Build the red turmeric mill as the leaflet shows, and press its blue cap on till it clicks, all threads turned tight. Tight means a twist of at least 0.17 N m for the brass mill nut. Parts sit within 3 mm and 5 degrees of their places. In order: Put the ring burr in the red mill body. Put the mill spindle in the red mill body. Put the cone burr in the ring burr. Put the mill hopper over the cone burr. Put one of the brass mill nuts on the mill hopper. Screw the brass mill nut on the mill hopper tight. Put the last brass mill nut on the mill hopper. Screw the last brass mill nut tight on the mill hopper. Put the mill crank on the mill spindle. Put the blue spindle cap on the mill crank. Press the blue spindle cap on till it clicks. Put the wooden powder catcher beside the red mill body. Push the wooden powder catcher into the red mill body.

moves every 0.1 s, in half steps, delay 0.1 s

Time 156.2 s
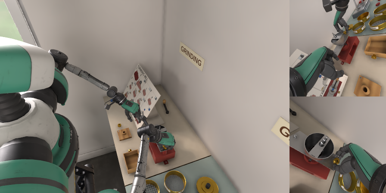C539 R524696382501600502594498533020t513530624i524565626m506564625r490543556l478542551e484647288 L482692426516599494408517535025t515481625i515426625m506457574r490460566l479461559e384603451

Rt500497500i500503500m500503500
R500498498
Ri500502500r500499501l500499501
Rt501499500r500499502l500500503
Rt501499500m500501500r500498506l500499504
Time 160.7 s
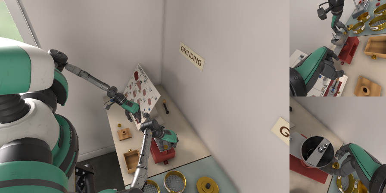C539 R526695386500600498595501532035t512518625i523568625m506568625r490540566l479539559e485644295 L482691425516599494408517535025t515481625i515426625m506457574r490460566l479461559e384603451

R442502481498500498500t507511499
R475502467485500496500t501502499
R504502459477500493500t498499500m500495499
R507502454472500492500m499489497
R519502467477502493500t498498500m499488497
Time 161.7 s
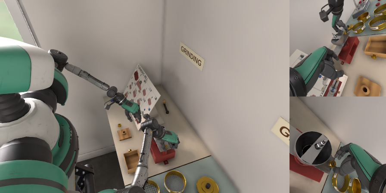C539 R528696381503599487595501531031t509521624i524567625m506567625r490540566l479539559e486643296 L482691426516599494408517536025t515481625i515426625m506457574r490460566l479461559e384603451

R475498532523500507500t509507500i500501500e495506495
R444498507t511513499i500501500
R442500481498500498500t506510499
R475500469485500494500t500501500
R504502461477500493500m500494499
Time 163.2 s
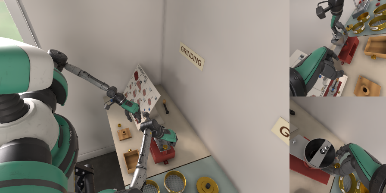C539 R526695386500600498595501532033t514520625i524569626m506568625r490540566l479539559e484644296 L482691425516599494408517535025t515481625i515426625m506457574r490460566l479461559e384603451

R488502472502500500500t502504500
R502498473505500503500t498499500
R503498483
hold
Rt499499500
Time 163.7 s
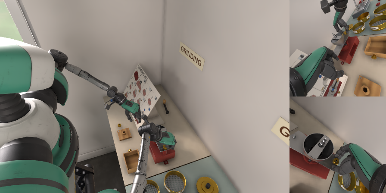C539 R524696382499600500595501532027t516526624i523569626m506568625r490540566l479539559e485646290 L483691426516599494408517535025t515481625i515426625m506457574r490460566l479461559e384603451

hold
hold
hold
R498500510498500498500
R489500520495500497500
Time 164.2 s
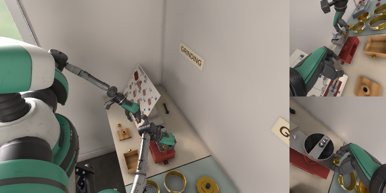C539 R524696382499600499595501532028t515525624i523569626m506568625r490540566l479539559e485646290 L482691426516599494408517535025t515481625i515426625m506457574r490460566l479461559e384603451

R472498516498498498500
R462498502502500502500
R479502485494500499500
R500502472483500495500
R508504458474500492500m499488498
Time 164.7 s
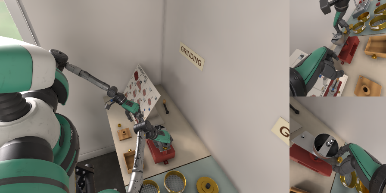C539 R520695383502600494595500533033t515525624i524569626m507578627r490540566l479539559e484646292 L483692426516599494408517535025t515481625i515426625m506457574r490460566l479461559e384603451

R508504458475500494500m499486497
R535504478481502497500i498493498m499487496
R562502507494502499500i498488498m500495498e517474530
R545498527509500503500i499492498m500502500
R509498533519500505500i500499500m500505501
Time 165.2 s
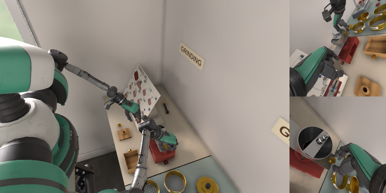C539 R528696379505598483595500532026t515525624i523567625m506564624r490540566l479539559e486643295 L482691426516599494408517535025t515481625i515426625m506457574r490460566l479461559e384603451

R490498538526500508500i500502501m500504502
R486496541526500508500t507504500m500502501
R459496523519500505500t511508500
R435496496506500501500t512514500
R453502473491500497500t504506500
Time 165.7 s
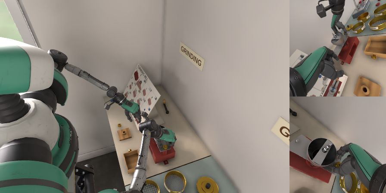C539 R523696386499600500595501532030t515523624i523569626m506568625r490540566l479539559e484645295 L482691426516599494408517535025t515481625i515426625m506457574r490460566l479461559e383603451

R493500465481500493500t499501500
R509504456474502492500t497498500m499491498
R509504456474502492500m499487497
R535504478481502497500i499494499m499488497e514480514
R562502507492500499500i498488498m500495499
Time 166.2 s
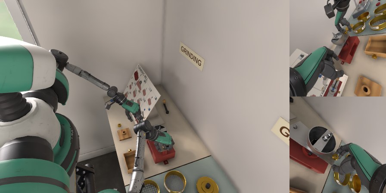C539 R522696378506598484595500532032t515526624i525577627m506568625r490540566l479539559e484646292 L483692426516599494408517535025t515481625i515426625m506457574r490460566l479461559e384603451

R546498525507500503500i499491498m500501500
R509498533519500507500i500499500m500503501
R490498540526500508500m500503501
R486498541528500508500t507503500i500503501
R459496523t511508500
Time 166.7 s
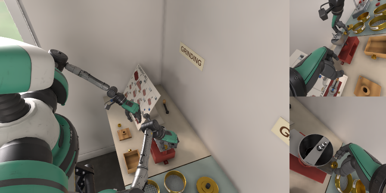C539 R527696384501600494595501532037t506516625i524567625m506568625r490540566l479539559e485644295 L483691425516599494408517536025t515481625i515426625m506457574r490460566l479461559e384603451

R436498494t511513499i500501500
R455502473491500497500t503506499
R494500464481500495500t499501500
R509502456474502492500t497499500m499491498e514488500
R510502458474502492500m498488497
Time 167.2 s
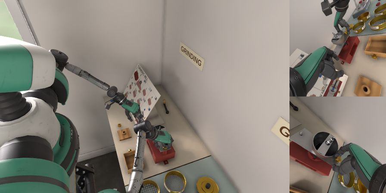C539 R520696382503600492594500533033t517526624i524570626m507578627r490540566l479539559e483647292 L483692426516599494408517535025t515481625i515426625m506457574r490460566l479461559e384603451

R535504478481502495500t499499500i498494499m499488496
R562502507494500499500i497488498m500495498
R544500526509500503500i499492498m500501500
R509498533519500507500i500499500m500503501
R490498540526500508500i501502501
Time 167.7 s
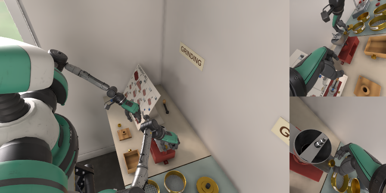C539 R528696381503599488595501532029t509522624i523566624m506567624r490540566l479539559e485643295 L482691426516599494408517536025t515481625i515426625m506457574r490460566l479461559e384603451

R486496541526500508500t506503500m500501501
R459496523519500505500t511508500
R436498494506500501500t511513499
R455502473491500497500t504506499e496512476
R494500464481500493500t499501500e509494495
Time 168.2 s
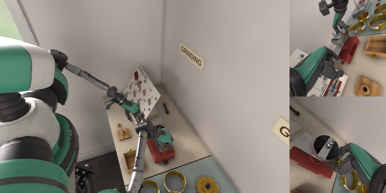C539 R519696385501600498594500533031t518527624i524568626m507577627r490540566l479539559e483647292 L482692426516599494408517535025t515481625i515426625m506457574r490460566l479461559e383603451

R509504456474502492500t497498501m499490498
R509504456474502492500m499487497
R535504478481502497500t499499500m500488497
R562502507i497488498m500495498
R546500525507500503500i498491498m500501500
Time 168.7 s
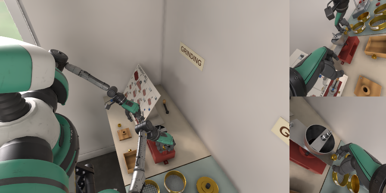C539 R527696378505598482595501532027t515525624i524568625m506565624r490540566l479539559e485644295 L482691426516599494408517535025t515481625i515426625m506457574r490460566l479461559e384603451

R509498533519500505500m500503501
R492498540526500508500i500501500m500503501
R486498541526500508500t506504500i500503501
R459496523519500505500t511508500m500501500e492514485
R436498494506500501500t511514499e489520469
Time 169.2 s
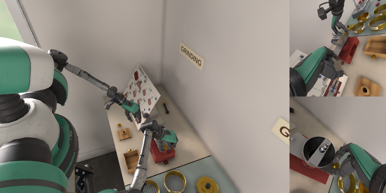C539 R526696386500600498595501532036t511517625i523568625m506568625r490540566l479539559e484644295 L482691425516599494408517535025t515481625i515426625m506457574r490460566l479461559e384603451

R455502473491500497500t503506499
R494500464481500495500t499501500
R508502458474502492500t498498500m499491498
R510502458474502492500m498487497
R535504478481502495500m499488497
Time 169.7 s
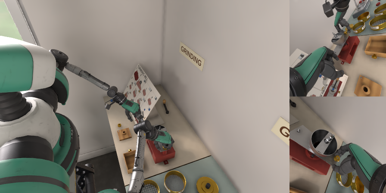C539 R521696379505599486595500533034t516526624i526578627m506571626r490540566l479539559e484646292 L483692426516599494408517535025t515481625i515426625m506457574r490460566l479461559e384603451

R561502505494500499500i498488498
R546500525507500505500i499492499m500501501
R509498533519500507500m500503501
R492498540526500508500t501501500i500501500
R490496542525500506500m500502500
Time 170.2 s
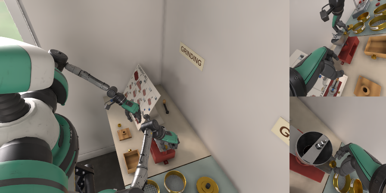C539 R528697382503599490595501532031t508521624i523566625m506567625r490540566l479539559e485644295 L483691425516599494408517536025t515481625i515426625m506457574r490460566l479461559e384603451

R479496523t511508500i500503500e497504496
R470498501504498499500t512513500m500501500
R481502479500488500500t507511499
R496500472505476503500t500501500
R507498477505458503500t498498500
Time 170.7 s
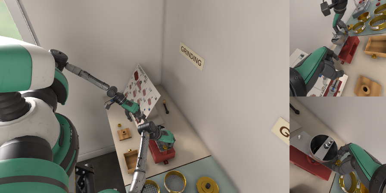C539 R523696384501600498593500538026t518527624i523569625m506569625r490540566l479539559e484646292 L482692426516599494408517535025t515481625i515426625m506457574r490460566l479461559e383603451

R502500488502444502500
R500500498500438500500
R500498502500442500500
R502498502500462500500
hold
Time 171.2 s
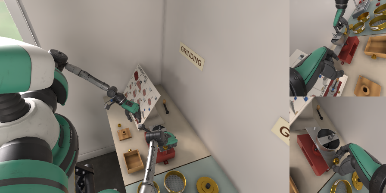C539 R524696382500600500566500575029t515525624i523569625m506569625r490540566l479539559e489643281 L482691426516599494408517535025t515481625i515426625m506457574r490460566l479461559e384603451

hold
R500498498502500500500
hold
hold
Rt500504500i500497500m500496500
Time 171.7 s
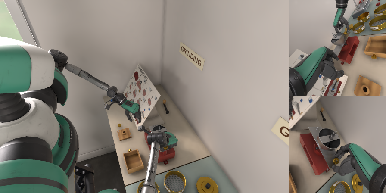C539 R524696382500600500563500577029t515525624i523569625m506569625r490540566l479539559e490643279 L482691426516599494408517535025t515481625i515426625m506457574r490460566l479461559e384603451

hold
Rt500504500i500497500m500496500
Rt500504500i500497500m500496500
Ri500497500m500496500
Rt500499500i500496500m500496500
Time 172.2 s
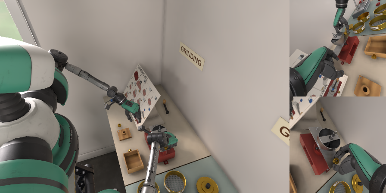C539 R524696382500600500563500577020t515529624i523565625m506564625r490540566l479539559e490643279 L482691426516599494408517535025t515481625i515426625m506457574r490460566l479461559e384603451

Rt500506499i500498500m500498499
Rt502520493i499492497m500492496r500501498l500500498
Rt503532487i498486495m499486493r500500497
Rt504534484i498484494m499485492r500500497l501500497
Rt504534485i498483494m500484493r500500497
R500498502t504533485r500500497l501501498
Rr500500497l500500498
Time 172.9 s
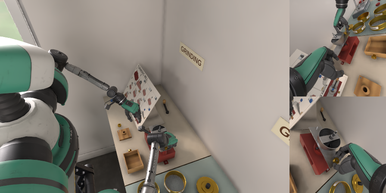C539 R524696381500600500563500577015t516532624i525563625m506561624r490540562l479539556e490643279 L482691426516599494408517535025t515481625i515426625m506457574r490460566l479461559e384603451

Rr500500497l500500498
hold
R498500502500504500500r500501497l500501498
R498500502498532502500e493506517
R499500504498558502500
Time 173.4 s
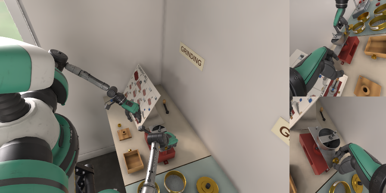C539 R524696381500600500564500577015t516531624i525562625m507561625r490540559l479540554e490643280 L483691426516599494408517535025t515481625i515426625m506457574r490460566l479461559e384603451

R499500504500550500500m498484492r499501499l500501498
hold
Rt509534485i496487495r500501499
hold
Rt511534484m498482491r500501499
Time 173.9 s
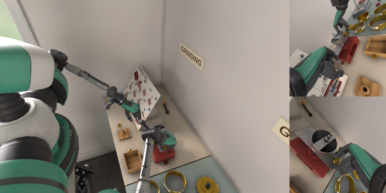C539 R524696382500600500583500556015t511532624i524561625m507562625r490542557l478541551e487645284 L482691426516599494408517535025t515481625i515426625m506457574r490460566l479461559e384603451

R500500500500518500500
R502500500500550500500
R502500500500558500500
R502500500500536500500
Rt511534484i497485494m499483492r500501500
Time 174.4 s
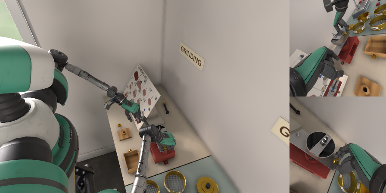C539 R524696382499600500594501534015t512532624i524562625m506562625r490542556l478541551e484647289 L482691426516599494408517535025t515481625i515426625m506457574r490460566l479461559e384603451

R502500498500504500500
hold
Ri497484494m501486493
R502500502498506500500
R502500502498534500500e495496531
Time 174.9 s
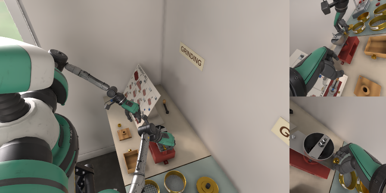C539 R524696382499600500596501529014t513532624i524563625m504560624r490543556l478541551e483647291 L482691426516599494408517535025t515481625i515426625m506457574r490460566l479461559e384603451

R502500500500558500500
R502500502500548500500
R501500504500522500500t512534484i498482493m500489495
R501498504500506500500
hold
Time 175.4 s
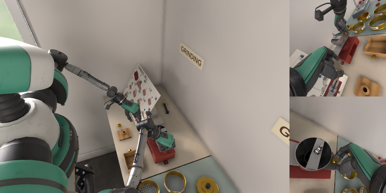C539 R524697381499600500600501500013t512532623i524563625m505558623r490543556l478541551e481647297 L482691426516599494408517535025t515481625i515426625m506457574r490460566l479461559e384603451

hold
R501500506500534500500i496481493m500491496e501484534
R501500506500562500500e507464560
R503498506500552500500
Rt515533484i495480492m500492496
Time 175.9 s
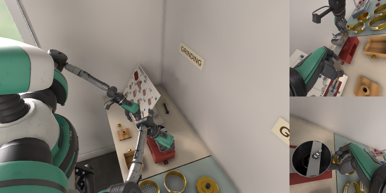C539 R523697381499600500598501480011t511533623i525563625m505556623r490543556l478541551e481644303 L482691425516599494408517535025t515481625i515426625m506457574r490460566l479461559e384603451

hold
hold
Rt516533484m500494497
Rt509518494i498490496m500498499
Rt499500500i501500500m500502501
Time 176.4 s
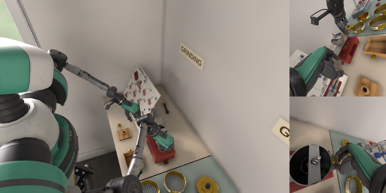C539 R523697380498600500596501470010t512534623i523563625m505553622r490543556l478541551e481643305 L482691425516599494408517535025t515481625i515426625m506457574r490460566l479461559e384603451

Rt499499500i500501500m500503501
Rt500499500i500501500m500503501
Rt501499499i500502500m500503500
Rt502499500i500503500m500503500
Rt504494500i500507500m500510501r500498503l500500502
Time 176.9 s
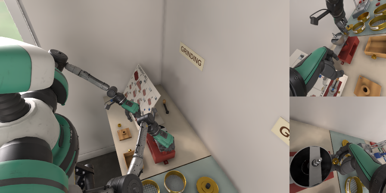C539 R524697381498600500595501470017t509529623i523565625m505558623r490543556l478541551e481642305 L483691426516599494408517535025t515481625i515426625m506457574r490460566l479461559e384603451

Rt506494501i500504500m501512501r500499503l500499503
Rt506494501i500502500m501511501r500498506l501498506
Rt503498501m501504501r500500504l500499504
Rt500501500m500500501r500499503
Rr500500502l500500502
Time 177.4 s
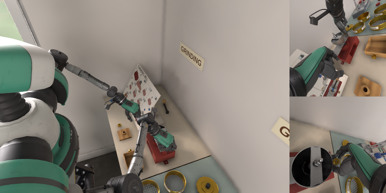C539 R524697382498600500596501470033t515523624i523570625m506571625r490541562l478540556e481642306 L482691426516599494408517535025t515481625i515426625m506457574r490460566l479461559e384603451

Rm500499500r500500502
Rr500500502
Rr500500502l500500501
R500500500500496500500l500500501e507496495
R500500500500468500500r500499501e529492465
R500500500500436500500r500499501l501500501
R500500498500418500500e542494419
